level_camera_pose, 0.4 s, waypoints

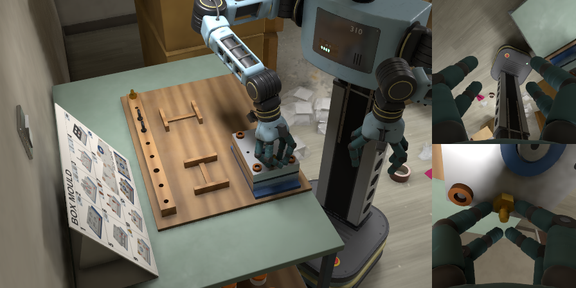R 132 927 920, 19 95 -24, 79 0 61, 25, tips 17 -21 131, 19 20 130, -19 9 127, -19 -9 127. L 330 791 783, 0 100 1, -94 0 34, 61, tips 19 39 131, 19 -39 131, -19 -38 131, -19 38 131. Base. Camera 1037, -2 68 73, 100 4 0
R533732480519595476579500561025t500500500i500500500m500500500r500500500 L582698446500600501406500534061t500500500i500500500m500500500r500500500 B500500500

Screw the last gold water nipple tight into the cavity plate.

R528724485520595477576500564031t501498500i500503501m500513504r500487504
